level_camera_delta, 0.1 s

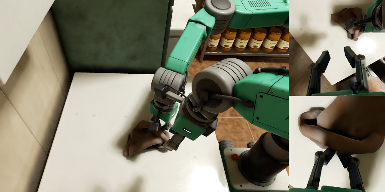R 76 629 401, -1 100 0, -80 0 60, 4. L 82 454 260, -24 97 10, 38 0 92, 34. Base. Camera 1491, 3 76 65, 100 -3 0

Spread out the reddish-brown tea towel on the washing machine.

R500503501500500500502 L500500500 B500500500
